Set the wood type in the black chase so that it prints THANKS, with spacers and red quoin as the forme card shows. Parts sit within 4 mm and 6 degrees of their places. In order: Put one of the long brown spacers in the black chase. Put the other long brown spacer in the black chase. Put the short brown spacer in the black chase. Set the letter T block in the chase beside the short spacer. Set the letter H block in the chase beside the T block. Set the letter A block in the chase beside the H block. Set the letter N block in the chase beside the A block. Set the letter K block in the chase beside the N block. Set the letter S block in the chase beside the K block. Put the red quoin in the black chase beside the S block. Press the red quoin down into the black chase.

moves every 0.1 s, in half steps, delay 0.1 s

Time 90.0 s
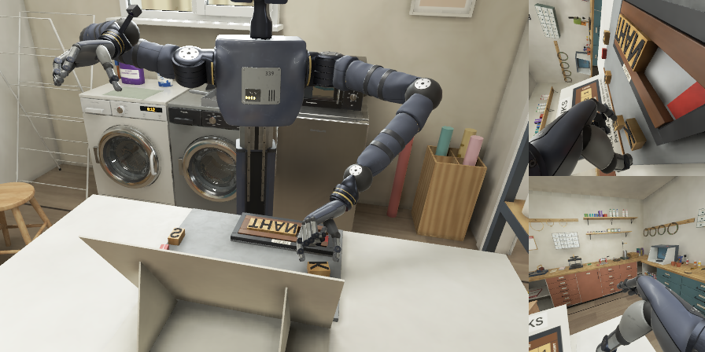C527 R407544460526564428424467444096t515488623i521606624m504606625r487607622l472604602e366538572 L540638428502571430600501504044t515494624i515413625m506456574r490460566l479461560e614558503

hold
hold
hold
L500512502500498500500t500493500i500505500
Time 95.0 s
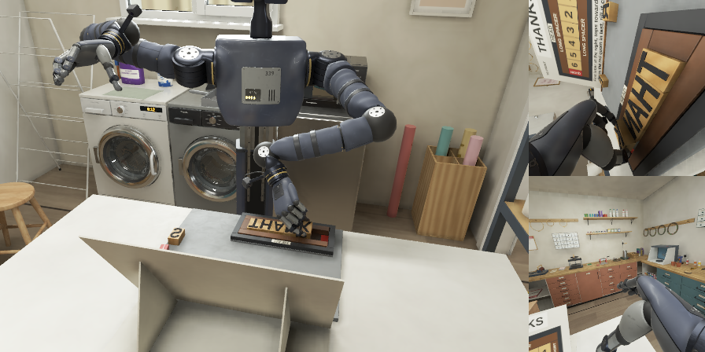C527 R407544460526564428424467444096t515488623i521606624m504606625r487607622l472604602e366538572 L534638460571570491522490597029t515484624i514425625m506455562r490458556l478458551e581574487

L500504502486500503500
L500508502486500503500
L498508502490500502500
L497508505
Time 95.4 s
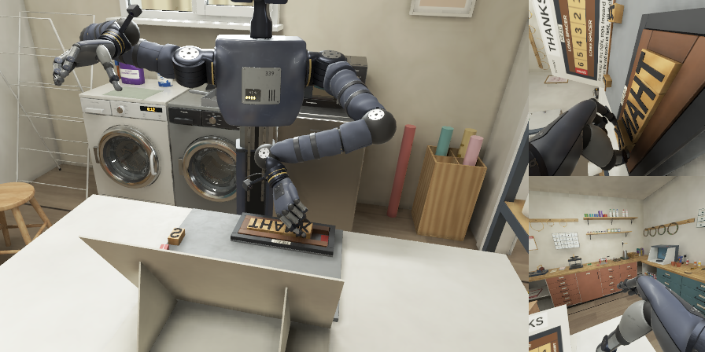C527 R407544460526564428424467444096t515488623i521606624m504606625r487607622l472604602e366538572 L534640460569571485522499598029t513485624i515426625m506455562r490457556l478458551e581576488

L495508503
L495504503
hold
L498500500
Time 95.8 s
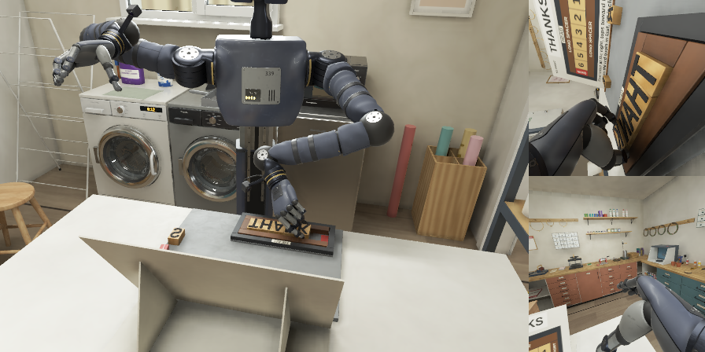C527 R407544460526564428424467444096t515488623i521606624m504606625r487607622l472604602e366538572 L533641461569571485522500598029t513484624i515425625m506455562r490457556l478458551e580577488

hold
Lt503477496
Lt502483497i502515497
L500500502500500502500t501494499i501505499
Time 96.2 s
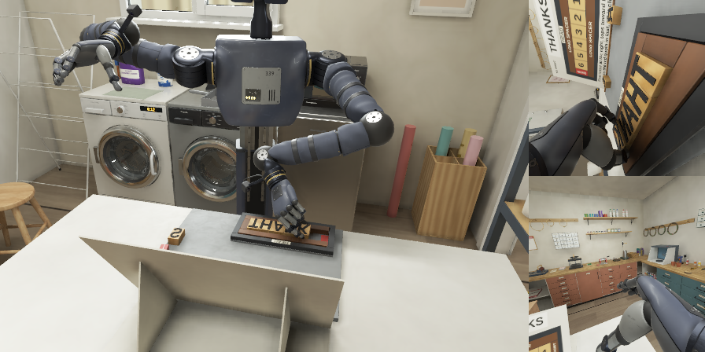C527 R407544460526564428424467444096t515488623i521606624m504606625r487607622l472604602e366538572 L533641461569571485522500598029t514484624i515425625m506455562r490457556l478458551e580577488

L500498502501500504500t499501500i500499500
Lt499502500i500498500
L500498500t500503500i500498500
L500494500t500504500i500497500
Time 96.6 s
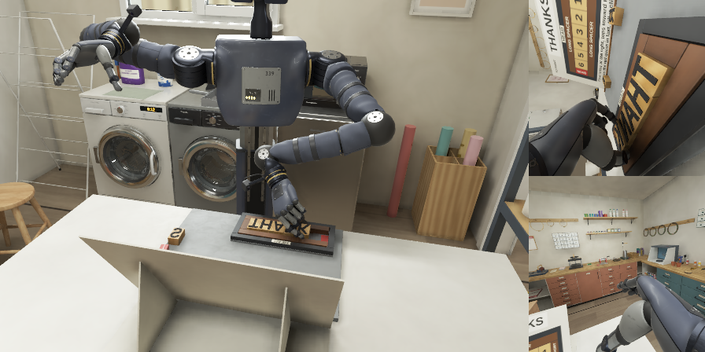C527 R407544460526564428424467444096t515488623i521606624m504606625r487607622l472604602e366538572 L533641461568572485522500598032t513486624i515422625m506455562r490457556l478458551e581577488

L498490500500502500500t501506500i500493500m500501505r500502503l501502504
L485482499500508500500t501504500i500494500m500501506r500502506l500501503e494482493
L469476500500516500500t501501500m500500507r500502506l501502506e485476489
L449480501500526500500m500500506r500500502l500501503
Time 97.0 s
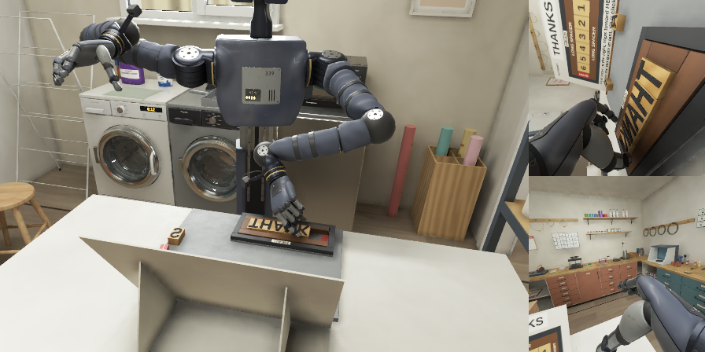C527 R407544460526564428424467444096t515488623i521606624m504606625r487607622l472604602e366538572 L530638461567572482526500597040t514491624i515416625m506456568r490459560l478460554e581576487

L435488502502534502500m500500505r500500502l500500503
L431492501502536502500r500500502l500500502
L433492500500536502500m500500502
L435492502500536500500r500500502l501500501e474484491
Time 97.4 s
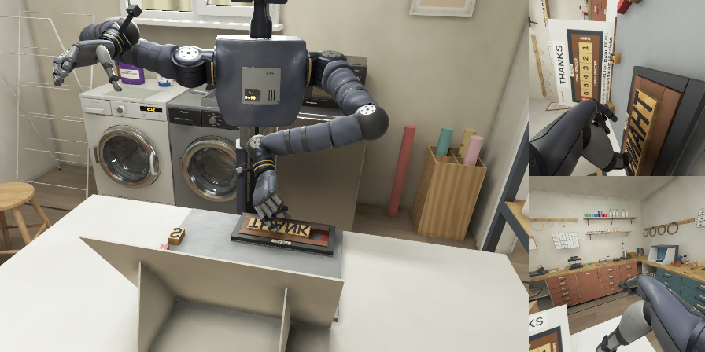C527 R407544460526564428424467444096t515488623i521606624m504606625r487607622l472604602e366538572 L516635460560573467549499587040t515491624i515415625m506456573r490459564l478460558e575572485

L433492502500536500500r500500502l501500501e473476489
L433494500500536502500
L433496500502536502500
L433496500502538502500l500500501
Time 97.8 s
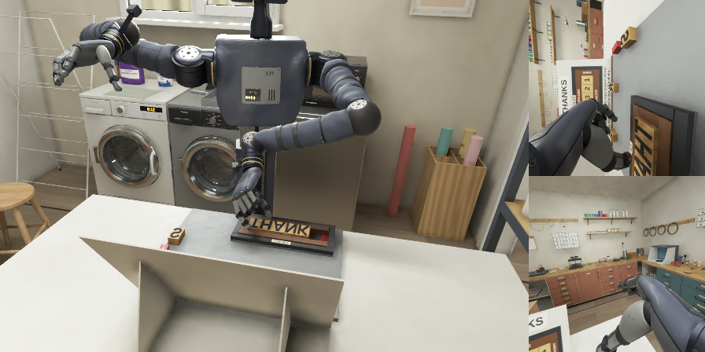C527 R407545460526564428424467444096t515488623i521606624m504606625r487607622l472604602e366538572 L501634460549573452570499571040t515491624i515415625m506456574r490459566l479461559e569569483

L434496500500538502500
L434498500500536502500e481486496
L434500498500536502500e481486496
L432502498500536502500e479488496
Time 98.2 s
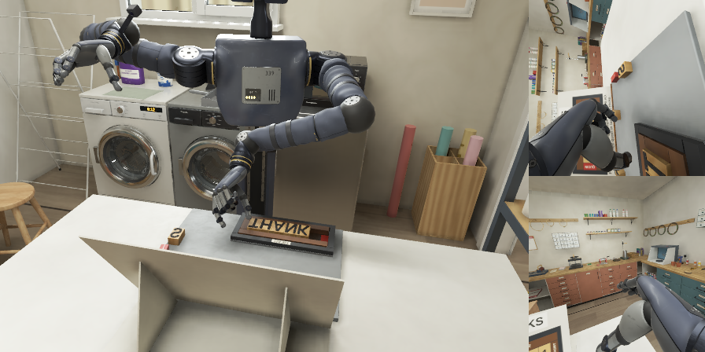C527 R407544460526564428424467444096t515488623i521606624m504606625r487607622l472604602e366537572 L486633459534573441587499549040t515491624i515415625m506456574r490459566l479461560e564566482

L434506498502536502500e479494498
L434506500502536502500e479492498
L436506499500536502500
L434508498500538502500e488518503
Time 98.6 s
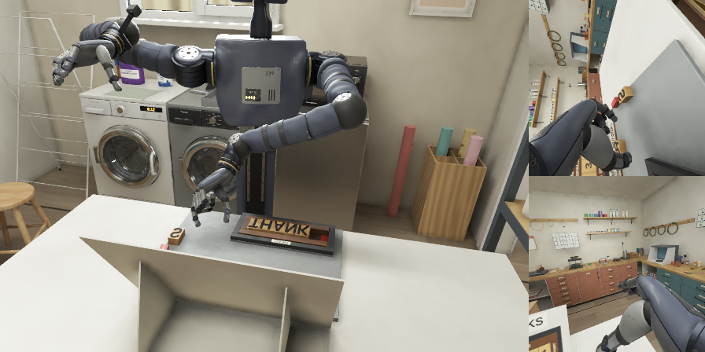C527 R407545460526564428424467444096t515488623i521606624m504606625r487607622l472604602e366538572 L470634459517574435597499524040t515491624i515415625m506456574r490459566l479461560e559564482

L434508498502538502500e493534506
L436510497503536503500e491540508
L440510497501534504500e490538508
L454508497500526502500e485532507
